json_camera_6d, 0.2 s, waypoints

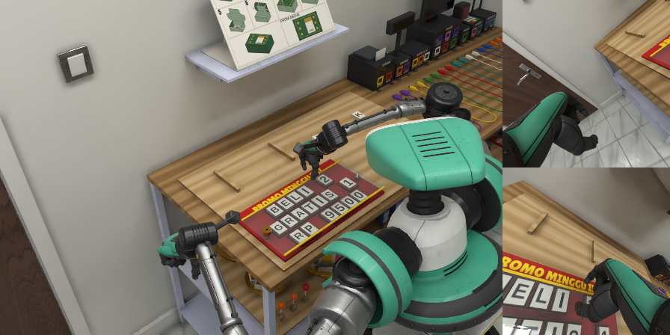R 177 12 1546, 4 79 61, -40 -55 73, 24, tips 15 20 124, 15 74 125, 6 44 74, -10 40 66, -21 39 60. L -150 237 1194, 5 79 61, 63 45 -63, 25, tips 15 -19 125, 15 -74 125, 6 -44 75, -10 -40 66, -22 -39 60. Base. Camera 1898, -5 -79 -62
{"right": {"position": [0.177, 0.012, 1.546], "rotation": [-0.915, 0.275, -0.295, -0.402, -0.548, 0.734], "gripper": 0.024, "thumb": [0.015, 0.020, 0.124], "index": [0.015, 0.074, 0.125], "middle": [0.006, 0.044, 0.074], "ring": [-0.010, 0.040, 0.066], "little": [-0.021, 0.039, 0.060]}, "left": {"position": [-0.150, 0.237, 1.194], "rotation": [0.771, -0.422, 0.477, 0.635, 0.448, -0.630], "gripper": 0.025, "thumb": [0.015, -0.019, 0.125], "index": [0.015, -0.074, 0.125], "middle": [0.006, -0.044, 0.075], "ring": [-0.010, -0.040, 0.066], "little": [-0.022, -0.039, 0.060]}, "base": [0.000, 0.000, 0.000]}

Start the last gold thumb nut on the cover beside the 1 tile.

{"right": {"position": [0.212, -0.022, 1.587], "rotation": [-0.881, 0.318, -0.350, -0.471, -0.529, 0.706], "gripper": 0.024, "thumb": [0.015, 0.020, 0.124], "index": [0.015, 0.074, 0.125], "middle": [0.006, 0.044, 0.073], "ring": [-0.010, 0.040, 0.065], "little": [-0.021, 0.039, 0.060]}, "left": {"position": [-0.150, 0.237, 1.194], "rotation": [0.771, -0.421, 0.478, 0.635, 0.448, -0.630], "gripper": 0.025, "thumb": [0.015, -0.018, 0.124], "index": [0.015, -0.075, 0.125], "middle": [0.006, -0.044, 0.075], "ring": [-0.011, -0.041, 0.066], "little": [-0.021, -0.039, 0.059]}, "base": [0.000, 0.000, 0.000]}
